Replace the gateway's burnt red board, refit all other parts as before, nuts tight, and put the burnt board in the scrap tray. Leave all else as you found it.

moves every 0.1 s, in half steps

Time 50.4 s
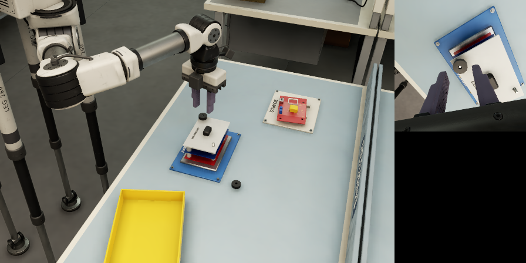C539 R507684498500600500574500433035e432631447

R500500500500612500500
R500500500500612500500
R500500500500612500500
R500498500500610500500
R500500500500610500500e495470509
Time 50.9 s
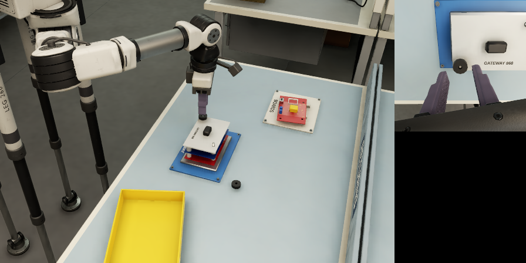C539 R507684498500600500479500402035e431622449

R500500500500612500500e500500500
R500500500500612500500e501504498
R502500501500610500500e501506498
R500500500500610500500e501506498
R500500500500612500500
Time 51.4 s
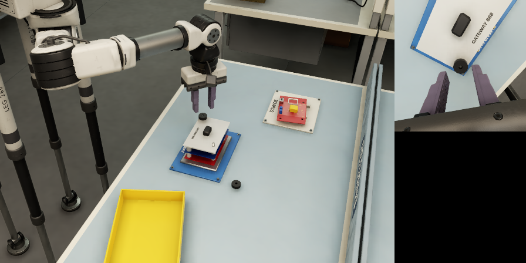C539 R507684498500600500405500468035e430622449

R500500500500612500500e500500500
R500500500500612500500e502502501
R500500500500604500500
R500500500500566500500e499482506
hold
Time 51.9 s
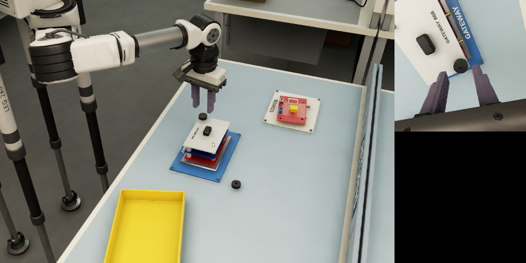C539 R507684498500600500415500553035e430619450

hold
hold
R500508500
R500518500
R500524500
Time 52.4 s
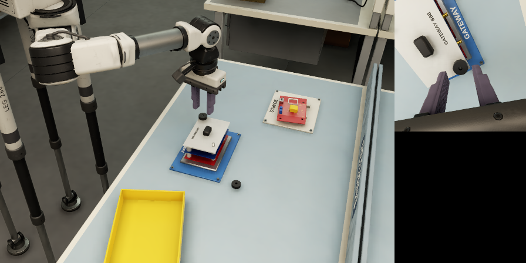C539 R507686498500600500417500556035e430620450

R500524500
R499526502499500502500
R500526500
R500516500
hold
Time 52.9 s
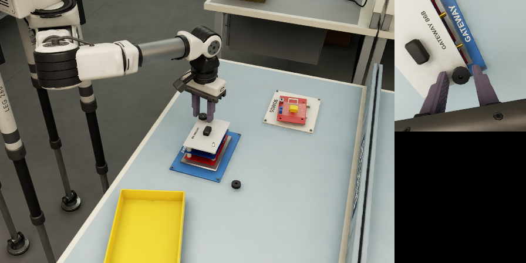C539 R507692498500600500417500556035e432622449

hold
R500500500500500500465
hold
hold
hold
hold
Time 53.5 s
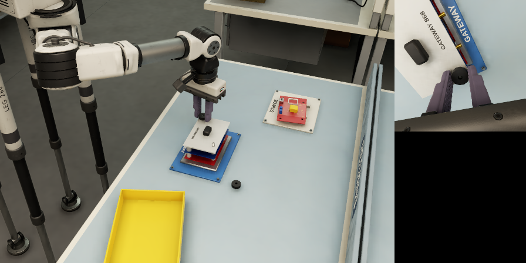C539 R507692498500600500417500556023e432622449

hold
R500500500500492500500
R500500500500456500500
R500500500500414500500e502528492
R500500500500394500500
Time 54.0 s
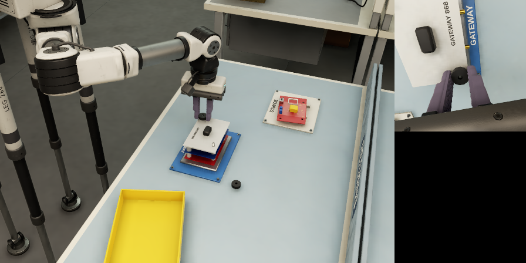C539 R507692498500600500401500517022e432625449

R500500500500392500500
R501500498500392500500
R501500498500390500500
R501500498500390500500e503528495
R501500498500390500500
